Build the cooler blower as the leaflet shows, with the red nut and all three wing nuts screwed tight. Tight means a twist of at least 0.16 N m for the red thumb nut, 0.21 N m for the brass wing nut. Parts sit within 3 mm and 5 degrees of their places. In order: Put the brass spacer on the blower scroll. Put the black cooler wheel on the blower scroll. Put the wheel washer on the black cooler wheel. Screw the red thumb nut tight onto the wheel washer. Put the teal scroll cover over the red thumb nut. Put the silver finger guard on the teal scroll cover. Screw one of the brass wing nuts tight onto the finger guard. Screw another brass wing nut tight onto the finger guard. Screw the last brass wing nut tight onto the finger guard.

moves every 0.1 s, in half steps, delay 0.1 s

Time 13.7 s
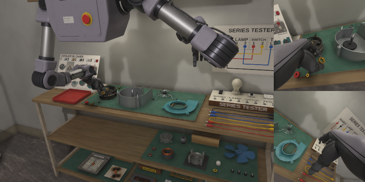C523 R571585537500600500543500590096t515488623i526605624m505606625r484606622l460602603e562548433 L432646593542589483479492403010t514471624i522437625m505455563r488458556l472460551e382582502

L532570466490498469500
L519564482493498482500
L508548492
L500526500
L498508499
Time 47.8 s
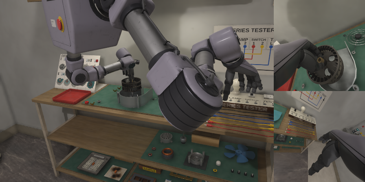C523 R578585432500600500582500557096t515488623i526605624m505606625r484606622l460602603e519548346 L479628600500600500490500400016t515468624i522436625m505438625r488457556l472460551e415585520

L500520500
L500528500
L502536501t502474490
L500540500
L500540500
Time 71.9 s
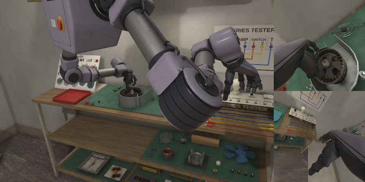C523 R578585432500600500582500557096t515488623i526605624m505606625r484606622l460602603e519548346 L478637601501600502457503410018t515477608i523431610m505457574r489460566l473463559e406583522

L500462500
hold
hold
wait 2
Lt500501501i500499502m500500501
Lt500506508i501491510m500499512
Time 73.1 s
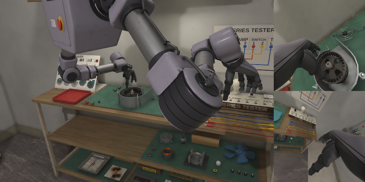C523 R578585432500600500582500557096t515488623i526605624m505606625r484606622l460602603e519548346 L478632601501600502457503410094t515509624i526397625m505403626r489460566l473463559e405582524

Lm500490500
Li500498499m500494500
hold
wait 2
L479500502500494500500t500493502i500499500m500502500
L457500503500488500500t500490502i500502500m500505500
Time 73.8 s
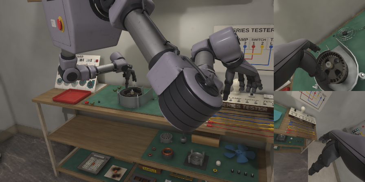C523 R578585432500600500582500557096t515488623i526605624m505606625r484606622l460602603e519548346 L477632601501600502457503410096t515512623i525399626m505394625r489460566l473463559e404582524

L428504505500482500500t500488501i499506500m500508500
L408506505500478500500t500489500i499509499m500510500
L397506505500476500500t499490499i499509499m500510500
L395508506497474501500t499490500i499509500m500511500
L396508507497474501500t500490500i499510500m500511500
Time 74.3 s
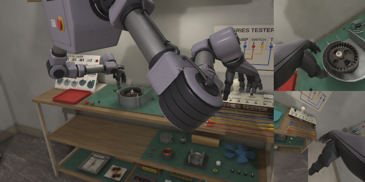C523 R578585432500600500582500557096t515488623i526605624m505606625r484606622l460602603e519548346 L456633602501600502474502403071t515494624i524410625m505407625r489460566l473463559e383572527

L396510507499474502500t500494500i499510500m500511500
L393514505500474500500t500496500i499510500m500510500
L395516504500474500500t500497500i500504500m500505500
L395518506500474500500t500497500i500503500m500505500
L396520507497474501500t500497500
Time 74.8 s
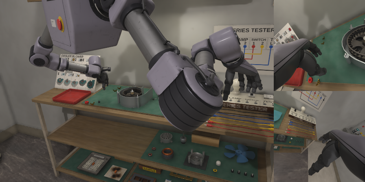C523 R578585432500600500582500557096t515488623i526605624m505606625r484606622l460602603e519548346 L428636604500600502498502400048t515485624i523423625m505422625r489460566l473463559e365555533

L399524506497474501500t500499500i500502500m500501500
L402530505500474500500t500494499i500504499m500503499r500500498l500499498
L406542504500476500500t499500500i500501500m500501500r500500501l500500501
L420550504500480500500t500499500i500499500r500500501l500500501
L448548503500486500500
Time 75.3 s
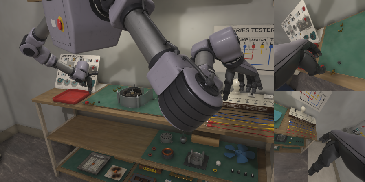C523 R578585432500600500582500557096t515488623i526605624m505606625r484606622l460602603e519548346 L403645605500600500520500402041t515481624i523426625m505426625r489460566l473463559e360549534

L471540500m500499500
L492522499499498502500
hold
hold
hold
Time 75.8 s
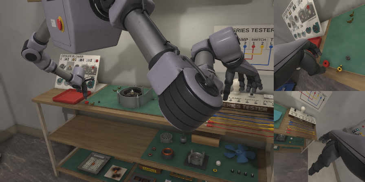C523 R578585432500600500582500557096t515488623i526605624m505606625r484606622l460602603e519548346 L397651606500600500525500403042t515481624i523425625m505424625r489460566l473463560e363553531

hold
L499520502501500498500
L498540504
L502548501
L503542499
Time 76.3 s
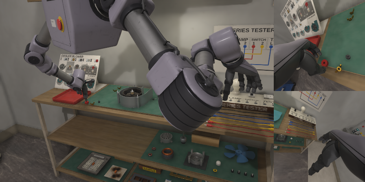C523 R578585432500600500582500557096t515488623i526605624m505606625r484606622l460602603e519548346 L397658606500600500525500403042t515481624i523425625m505424625r489460566l473463560e367559528

L500530500
L498520499
L500510500
hold
hold
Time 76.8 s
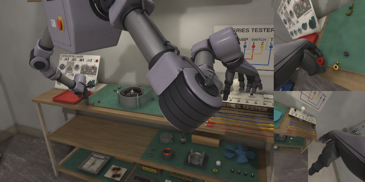C523 R578585432500600500582500557096t515488623i526605624m505606625r484606622l460602603e519548346 L397663606500600500525500403042t515481624i523425625m505425625r489460566l473463560e371563527

Lt500499500i500501500m500501500
Lt500495500i500505500m500505500
Lt500492500i499508500m500508500
Lt500490500i499510500m500510500
Lt500490500i499511500m500511500
Lt500497499i500502499m500502499r500500499
Lt501492497i500503498m500503498r500500497l500500498
